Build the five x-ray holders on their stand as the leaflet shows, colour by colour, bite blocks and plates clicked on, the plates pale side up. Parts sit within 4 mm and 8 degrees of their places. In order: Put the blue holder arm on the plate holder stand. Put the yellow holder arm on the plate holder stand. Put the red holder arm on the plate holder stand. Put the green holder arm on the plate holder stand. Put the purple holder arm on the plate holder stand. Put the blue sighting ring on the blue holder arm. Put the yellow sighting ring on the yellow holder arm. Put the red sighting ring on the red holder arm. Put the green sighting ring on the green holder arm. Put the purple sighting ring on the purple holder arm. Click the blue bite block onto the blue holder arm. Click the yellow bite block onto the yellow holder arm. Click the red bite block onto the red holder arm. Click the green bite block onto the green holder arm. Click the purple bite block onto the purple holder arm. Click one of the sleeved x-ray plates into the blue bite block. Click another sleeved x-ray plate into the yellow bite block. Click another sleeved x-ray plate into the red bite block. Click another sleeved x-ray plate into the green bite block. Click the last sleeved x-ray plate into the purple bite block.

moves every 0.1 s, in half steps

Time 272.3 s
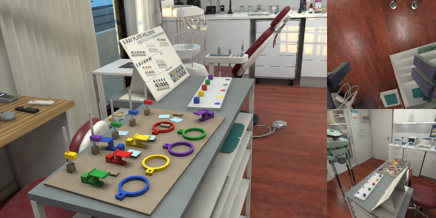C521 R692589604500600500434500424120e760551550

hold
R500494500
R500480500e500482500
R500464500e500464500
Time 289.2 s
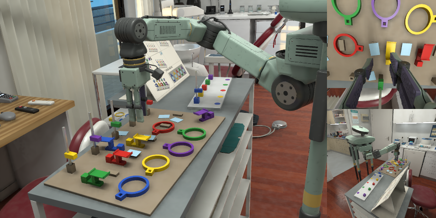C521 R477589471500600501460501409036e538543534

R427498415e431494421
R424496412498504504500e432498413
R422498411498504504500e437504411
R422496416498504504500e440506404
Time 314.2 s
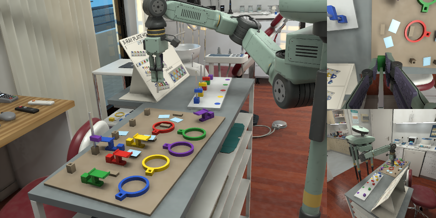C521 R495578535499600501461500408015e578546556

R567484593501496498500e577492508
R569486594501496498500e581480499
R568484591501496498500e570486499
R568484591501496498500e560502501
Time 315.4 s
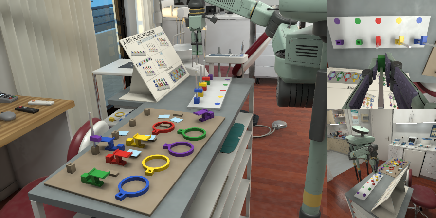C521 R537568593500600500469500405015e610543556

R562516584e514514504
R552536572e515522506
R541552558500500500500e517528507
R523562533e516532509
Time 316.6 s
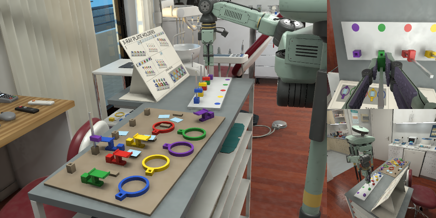C521 R549587611500600501471501404015e618553558

R500536500
R500530500
R500526500
R500528500e506508500
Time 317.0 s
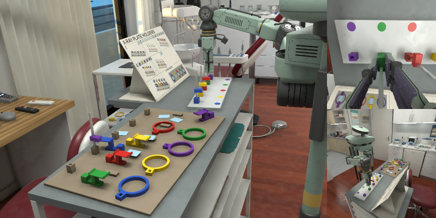C521 R549594611500600501470501405015e619557558

R500528500
R500516500
R500506500
hold
hold
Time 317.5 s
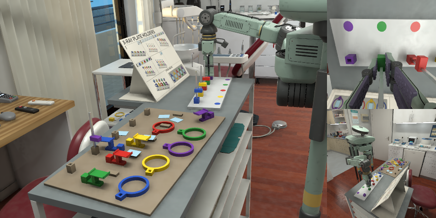C521 R549598611500600501470501404015e620558558

R500500500500500500521
hold
hold
R500500500
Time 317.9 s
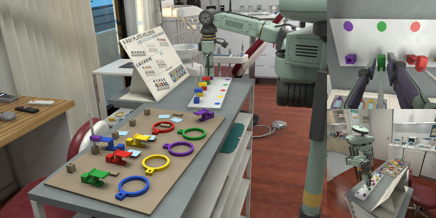C521 R549598611500600501470501404026e620558558

hold
hold
hold
hold
R500470500
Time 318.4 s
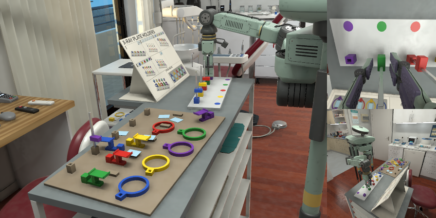C521 R549598611500600501470501404036e620558558

R500436500
R499408497e477450493
R497396492e472442488
R490394483e470444488
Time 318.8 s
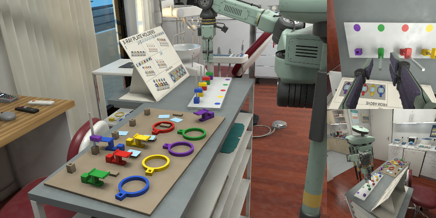C521 R549581610499600501470501405036e616549557

R482402471e470450488
R474420454501502498500e477456488
R463438439e483466489
R452460424500502500500e489474491
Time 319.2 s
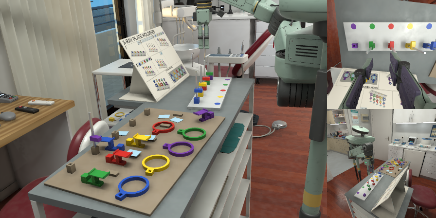C521 R542562599500600502470501405036e611540554

R447480413e492482492
R445498408497502501500e493490497
R442508404497504501500e489494500
R439514403e485494500
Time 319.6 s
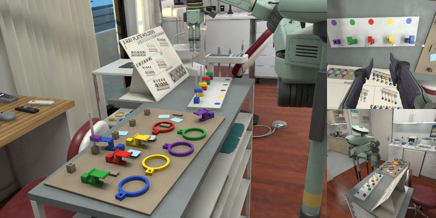C521 R531562580500600501467501405036e610537553

R439516403500504500500e478492500
R439516401e472492499
R440516404497504501500e468490500
R439514403e462488497
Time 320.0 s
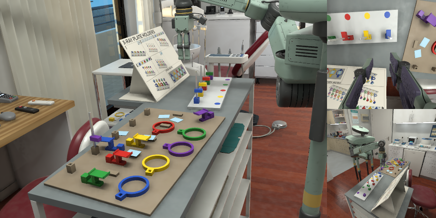C521 R518565559500600502465501406036e604535553

R439514401497504501500e456486497
R440516404e451492499
R439516401499504502500e437510506
R439514401e431512504
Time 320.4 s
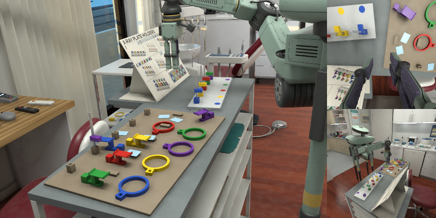C521 R506568538500600501463501407036e593533552

R439514401499502502500e427506498
R439514403499504502500e417512496
R440516404e415512491
R440516404497504501500e419500481
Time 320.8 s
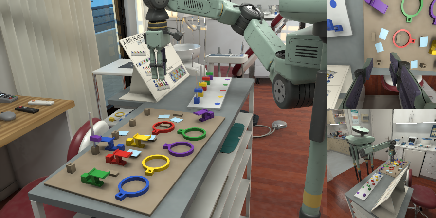C521 R494571518499600501461501408036e576535551

R441512402e412506476
R439512401499504502500e405518473
R439516403e408512466
R440514406499502502500e419496455
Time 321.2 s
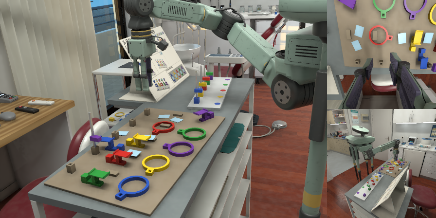C521 R481574497499600501458501409036e558537545

R441512402499502502500e422492448
R441514402499504502500e422496442
R440514404499504502500e416514441
R440514406e415528439
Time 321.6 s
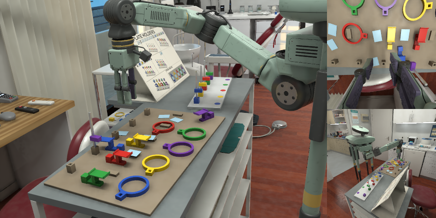C521 R469577477499600501456501410036e541537532

R437516407499502502500
R431518411
R428518424
R426524458501502503500
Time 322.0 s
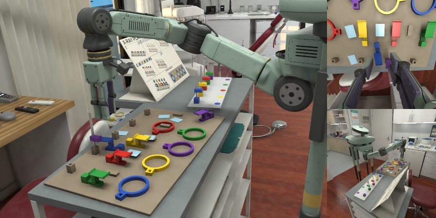C521 R455581459499600501455501410036e525542516

R430530490e466518456
R449542507e480520481
R470550509e489522500
R486536507
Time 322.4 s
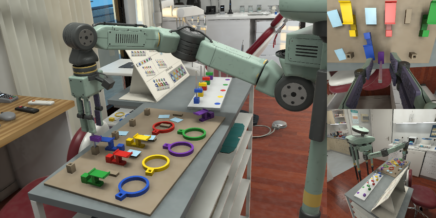C521 R446590459499600502455501411036e519546509

hold
hold
hold
hold
hold
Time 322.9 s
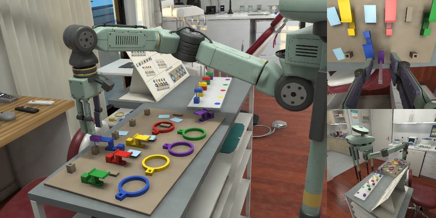C521 R446590459498600502455501411036e519547510

R501522503498500499500
R501544503
R498546504
R499532502
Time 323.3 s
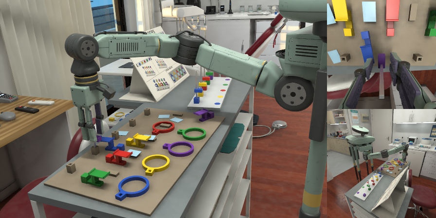C521 R446597460499600501455500411036e518550512

R500518500
R501506498
hold
R500498500500498500473
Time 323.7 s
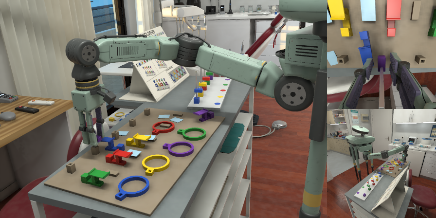C521 R446599460499600501455500411036e518552513

hold
R500500500
hold
hold
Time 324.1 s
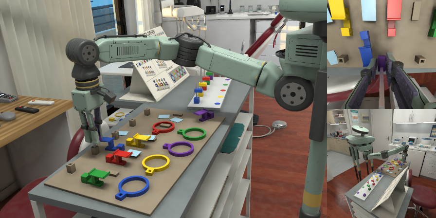C521 R446599460499600501455500410016e518552513

hold
hold
hold
hold
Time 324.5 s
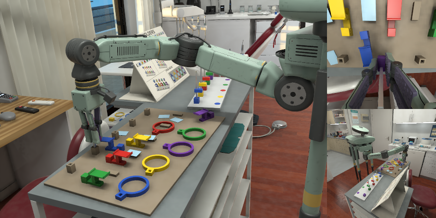C521 R446599460499600501455500411015e518552513

hold
R500472500e505480493
R503442503
R515428517
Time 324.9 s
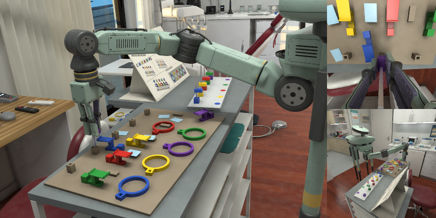C521 R446591460499600501455500410015e519548511

R528436538
R540450564
R553462585e556476569
R562476595e567482578
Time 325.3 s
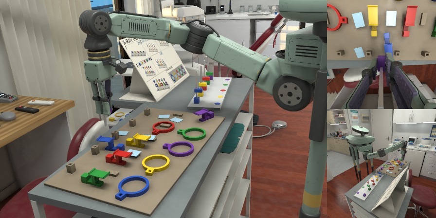C521 R455581475498600501455500410015e527543521

R563484593e570492577
R562488595499498497500e571498573
R562490595499496497500e573498565
R564490596501496498500e576502562
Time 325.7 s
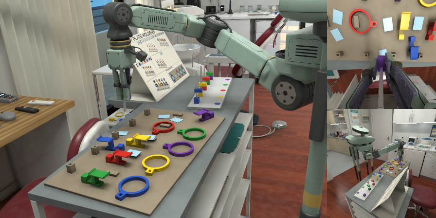C521 R468579495498600500457499410015e542542537

R564490596501496498500e576504556
R562490595e575506549
R562492595501498498500e577508545
R563492598501496498500e576510540
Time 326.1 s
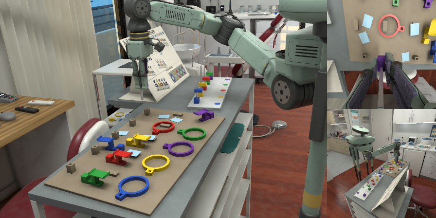C521 R481577515498600501459500409015e559543548

R562490595e574510535
R562490595501496498500e576510530
R560490594e572508524
R564490596499498497500e572508519
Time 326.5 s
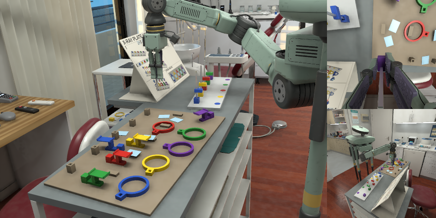C521 R494575535499600500461500408015e575545555

R563490593499498497500e577488508
R560490594500496500500e575484503
R560490594502496501500e565496505
R562490595e556508506
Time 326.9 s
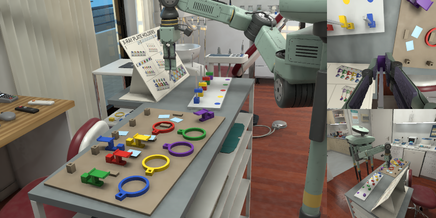C521 R507573555499600500464500407015e590544557

R562490595501498498500e548510505
R561490593501496498500e547494496
R562490595501496498500e548478490
R562490595e541486491
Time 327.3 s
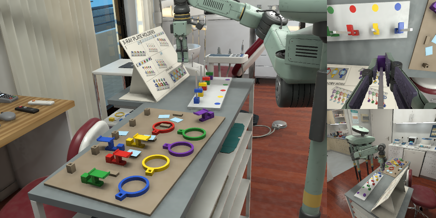C521 R520571576500600499466499406015e601543557

R560490594502498501500e529498497
R562492595503496499500e522504498
R563490593501496498500e513502499
R563490593e504500500
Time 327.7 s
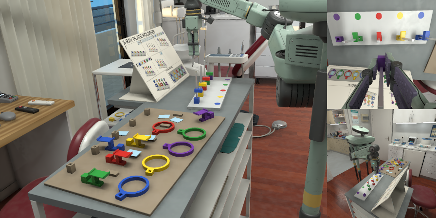C521 R533569596500600499468499405015e606544557

R562490595502498501500e500498500
R562492595503496499500e489498500
R560496594e480498502
R556508590e474502504
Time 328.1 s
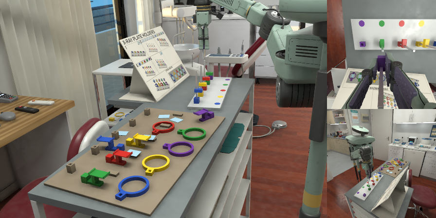C521 R546567616500600499470499405015e604544557

R553522585e474508506
R544540570e484518508
R533556555503498499500e495526511
R520564536e509528510
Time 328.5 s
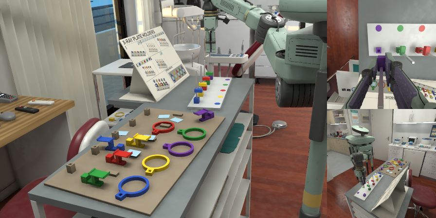C521 R555577630500600500470500404015e600547558

R509560519e518530510
R502534505
R500514500
R498500499
